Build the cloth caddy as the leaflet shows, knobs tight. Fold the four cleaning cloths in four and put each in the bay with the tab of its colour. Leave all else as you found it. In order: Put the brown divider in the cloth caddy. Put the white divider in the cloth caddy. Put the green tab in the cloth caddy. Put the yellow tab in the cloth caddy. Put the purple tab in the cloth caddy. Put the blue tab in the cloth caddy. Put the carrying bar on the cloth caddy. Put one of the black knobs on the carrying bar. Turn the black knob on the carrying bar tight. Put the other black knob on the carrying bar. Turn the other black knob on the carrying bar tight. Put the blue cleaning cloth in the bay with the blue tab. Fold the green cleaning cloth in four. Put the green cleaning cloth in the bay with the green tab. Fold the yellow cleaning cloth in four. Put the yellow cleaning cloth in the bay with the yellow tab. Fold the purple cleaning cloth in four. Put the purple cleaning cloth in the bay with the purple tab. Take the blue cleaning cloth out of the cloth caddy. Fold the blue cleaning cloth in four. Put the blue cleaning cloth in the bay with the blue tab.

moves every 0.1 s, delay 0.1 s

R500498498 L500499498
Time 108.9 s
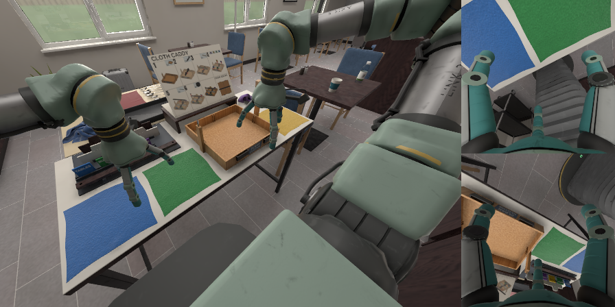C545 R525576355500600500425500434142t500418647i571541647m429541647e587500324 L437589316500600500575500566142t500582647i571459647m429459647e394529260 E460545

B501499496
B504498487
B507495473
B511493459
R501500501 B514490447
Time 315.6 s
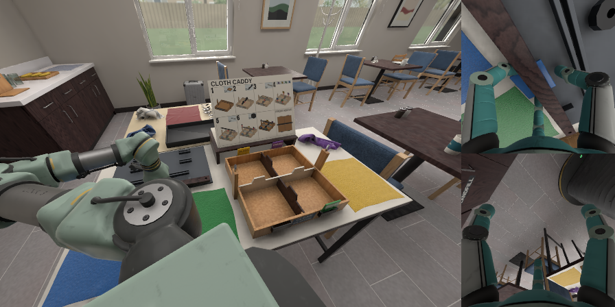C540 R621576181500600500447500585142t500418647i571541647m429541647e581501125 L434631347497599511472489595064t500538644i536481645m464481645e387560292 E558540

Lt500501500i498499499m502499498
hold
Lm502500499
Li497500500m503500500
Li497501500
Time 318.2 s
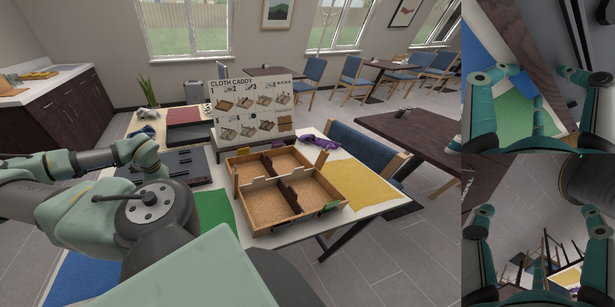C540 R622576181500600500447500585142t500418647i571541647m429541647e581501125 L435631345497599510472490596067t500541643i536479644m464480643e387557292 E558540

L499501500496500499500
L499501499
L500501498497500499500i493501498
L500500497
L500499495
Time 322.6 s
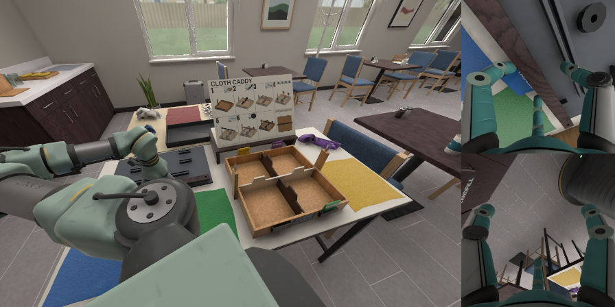C540 R621576181500600500447500585142t500418647i571541647m429541647e581501125 L433627349497599511472489595080t500549647i542476646m459476647e387554293 E558540

L498499503
hold
hold
hold
hold
Lt500501500i502499501m498499500
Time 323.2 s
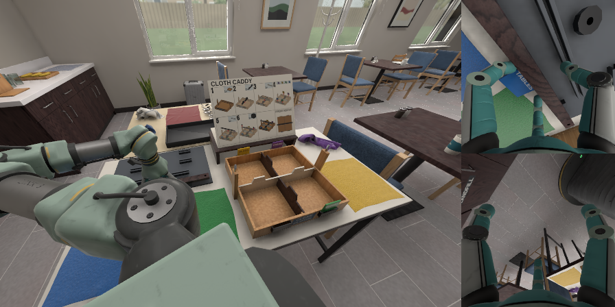C540 R621576181500600500447500585142t500418647i571541647m429541647e581501125 L433627350497599511472489595080t500549647i542476646m459476647e387554293 E558540

Lt500509502i509495503m491495502
Lt500520502i519489502m481489502
Lt500525501i524486500m475486500
Lt500521498i520488497m479488497
Lt500513497
Lt500509497
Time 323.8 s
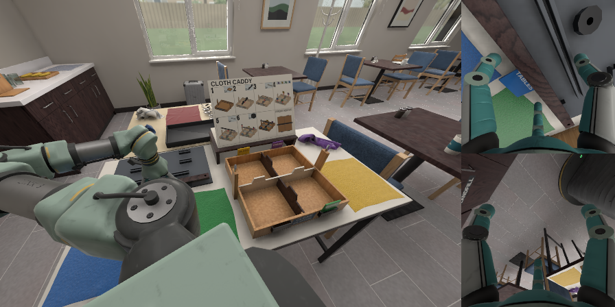C540 R621576181500600500447500585142t500418647i571541647m429541647e581501125 L433627350497599511472489595140t500577648i568461647m432460648e387554293 E558540

Lt500505499i502499500
Lt500502500m499500500
hold
Lt500487500i492505500m508505500
L500499499i489506500m511506500
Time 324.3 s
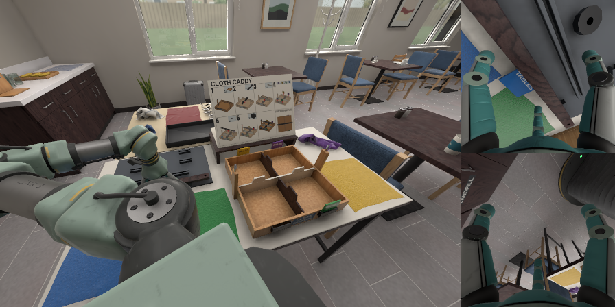C540 R621576181500600500447500585142t500418647i571541647m429541647e581501125 L433627350497599511472489595142t500579647i569460647m431460647e387554293 E558540

Lt500489500m510506500
Lt500493500i491505500m510505500
Lt500494500i491506500m510506500
Lt500495500i491506500m510506500
Lt500494500i491505500m510506500
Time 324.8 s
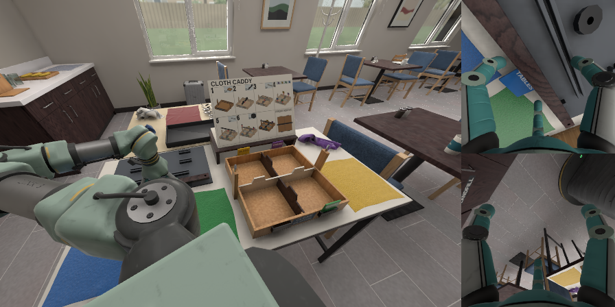C540 R621576181500600500447500585142t500418647i571541647m429541647e581501125 L433627350497599511472489595110t500565647i554469647m447469647e387554293 E558540

Lt500493500i491505500m510506500
Lt500493500i491505500m504502500
Lt500492500i496502500m504502500
Lt500492500i496502500m503502500
Lt500501500i499501500m501501500
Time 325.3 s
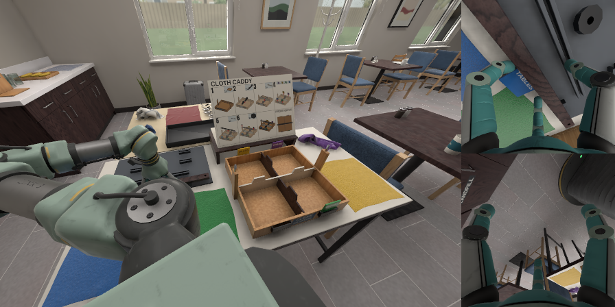C540 R621576181500600500447500585142t500418647i571541647m429541647e581501125 L433627350497599511472489595088t500554647i544475647m456475647e387554293 E558540

Lt500496499i488507498m511506498
Lt500497500i499501500m501501500
Lt500496500
Lt500497500
hold
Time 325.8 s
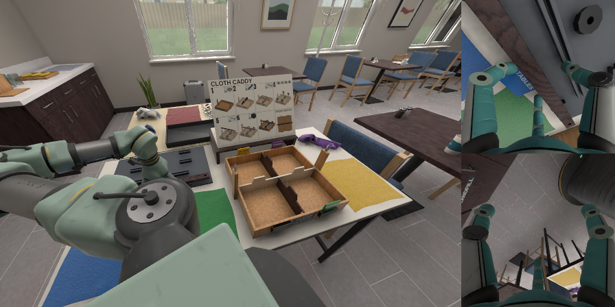C540 R621576181500600500447500585142t500418647i571541647m429541647e581501125 L433627350497599511472489595079t500549647i541477647m459477647e387554293 E558540

L499499499m499499500
hold
L500499498
L500499498
L500499497
hold
L500499497
L500499497
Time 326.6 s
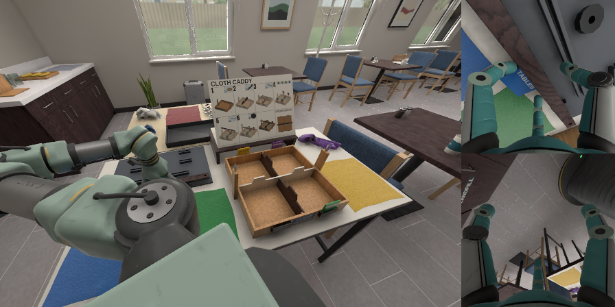C540 R621576181500600500447500585142t500418647i571541647m429541647e581501125 L433627349497599511472489595080t500548647i541476647m459476647e387554293 E558540

L500499497
L500499497
L500499497
L500499497
L500499497
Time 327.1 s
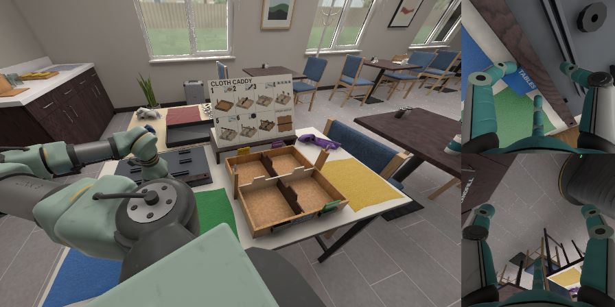C540 R621576181500600500447500585142t500418647i571541647m429541647e581501125 L433627348497599511472489595080t500548647i541476647m459476647e387554292 E558540

L500499497
hold
L500499498
L500499498
hold
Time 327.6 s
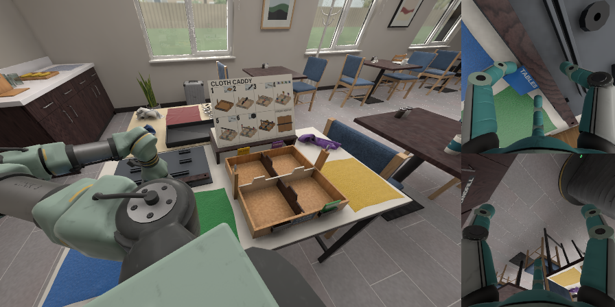C540 R621576181500600500447500585142t500418647i571541647m429541647e581501125 L433627348497599511472489595080t500548647i541476647m459476647e387554292 E558540

hold
L500499499
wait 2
L500500499
L500501499
L500504499
L499506500
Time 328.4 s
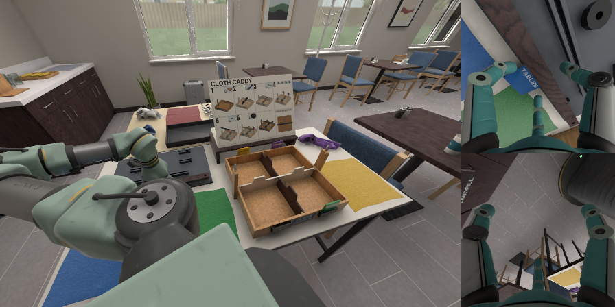C540 R622576181500600500447500585142t500418647i571541647m429541647e581501125 L434627347497599511472489595080t500548647i541476647m459476647e387554292 E558540

L499508500
L499508500
L499507500e500507500
L499506500e500506500
Le501506501
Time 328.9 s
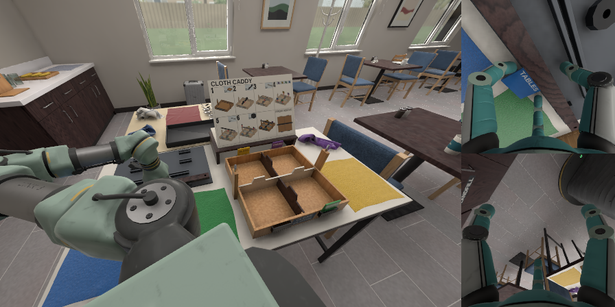C540 R621576181500600500447500585142t500418647i571541647m429541647e581501125 L434630348497599511472489595080t500548647i541476647m459476647e387556292 E558540

L500502499
hold
hold
hold
Lt500496500i496502500m504502500
Lt500495500
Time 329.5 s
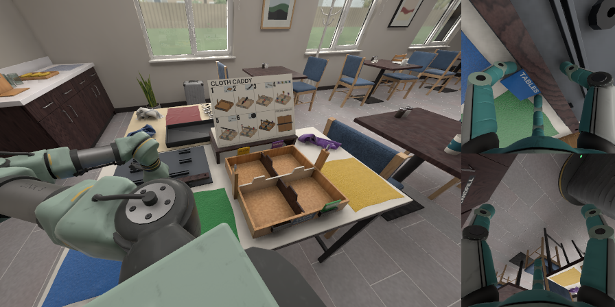C540 R622575181500600500447500585142t500418647i571541647m429541647e581501125 L434631347497599511472489595078t500547647i541477647m459476647e387557292 E558540

Lt500495500i496502500m504503500
Li496502499m504502499
Lt500488498i484509496m515509496
Lt500495499i494503499m506503499
Lt500490498i485508497m515508497
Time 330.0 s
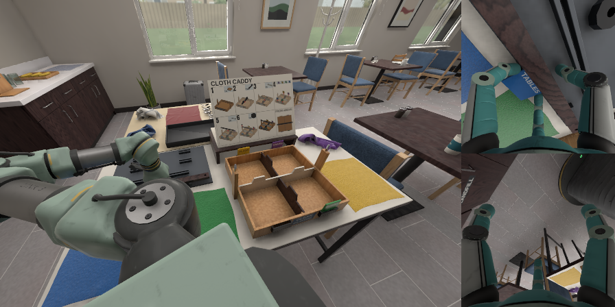C540 R622575181500600500447500585142t500418647i571541647m429541647e581501125 L434631347497599511472489595062t500536645i536481646m464481646e387557292 E558540

Lt500505501i500498500m501498501
Lm500497501
Li500496501
Li498498500m502498500
hold
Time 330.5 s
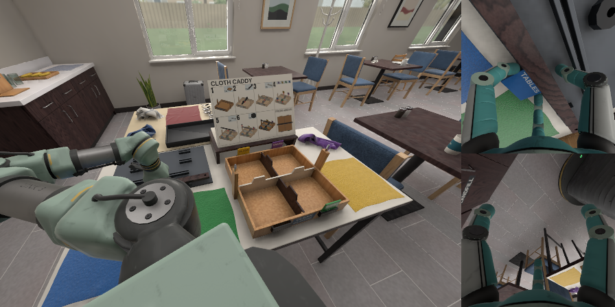C540 R621575181500600500447500585142t500418647i571541647m429541647e581501125 L434631347497599511472489595068t500540646i537478647m463479647e387557292 E558540

hold
Li497500500
hold
L499498499i497501500m503500500
L500498498
L500497496i496501499m503501499
L501498495
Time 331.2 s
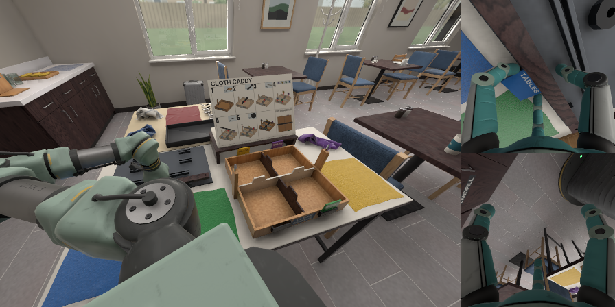C540 R621575181500600500447500585142t500418647i571541647m429541647e581501125 L434630347497599511472489595068t500541646i537478647m463478647e387557292 E558540

L501498494i496501499
L501498494m504501499
L500496496
L500494498i496501500
L499493500i496502500m504501500
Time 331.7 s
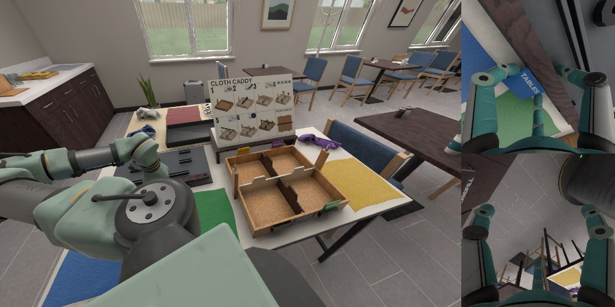C540 R621575181500600500447500585142t500418647i571541647m429541647e581501125 L434630346497599511472489595067t500541646i536479647m464479646e387556291 E558540

L499493500501500501500
L499494500m505501500
Li495501499
Lm505502499
L500498499
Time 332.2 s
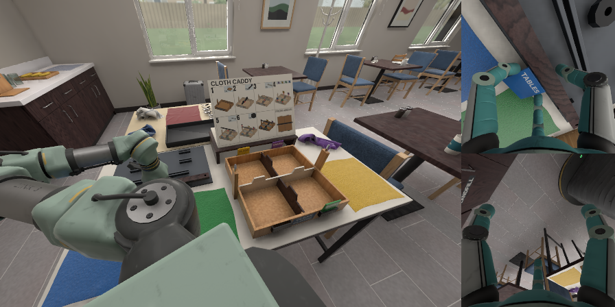C540 R622575181500600500447500585142t500418647i571541647m429541647e581501125 L434628346496599512472488595067t500541646i536480647m464479647e387555291 E558540

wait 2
Li495500499
Lm506500499
hold
L499498500i494500499
L499496500
L499494500
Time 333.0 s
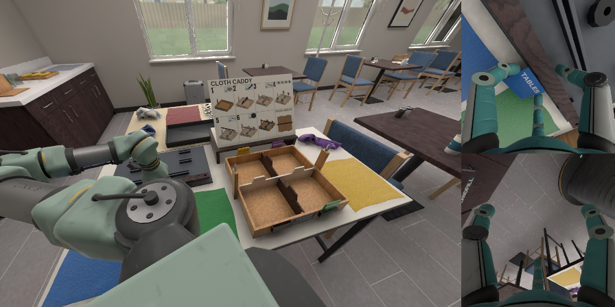C540 R622575181500600500447500585142t500418647i571541647m429541647e581501125 L434628346496599512473488595066t500541646i536480647m464480646e387555291 E558540

L499493500
L500491499
L500490500
L500489500
L499489500i493501499
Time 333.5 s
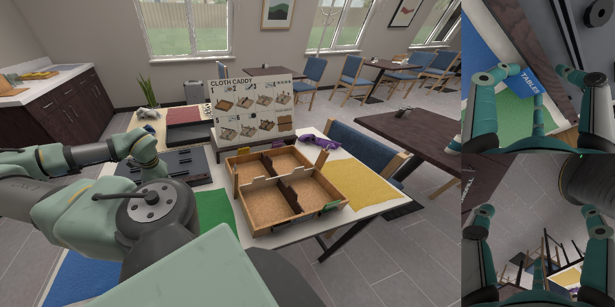C540 R622575181500600500447500585142t500418647i571541647m429541647e581501125 L434625346496599512472488595067t500541646i536479647m464480646e387553291 E558540

L499489500
L499489500
L499488501m507500499
L499487502m507500500
L498486503
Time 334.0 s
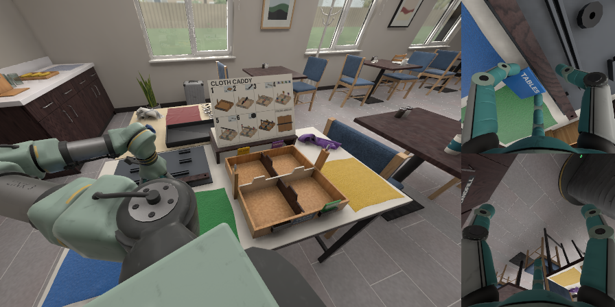C540 R621575181500600500447500585142t500418647i571541647m429541647e581501125 L434621346496599512473487595067t500541646i536479647m464479646e387550291 E558540

L498486503
L498487503
L499488503e500499501
L499490502i492501499e499499499
L499491502m507502498
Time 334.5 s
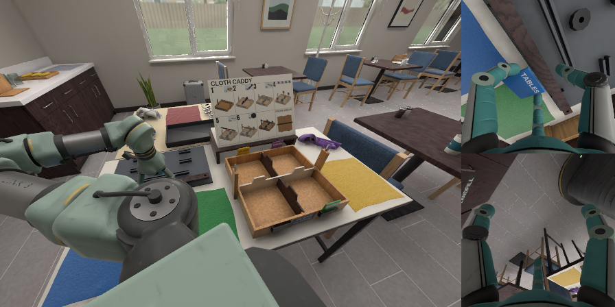C540 R622575181500600500447500585142t500418647i571541647m429541647e581501125 L434616347496599512473488595067t500541646i536479647m464479647e387549291 E558540

hold
hold
hold
hold
L503498501
L507498502
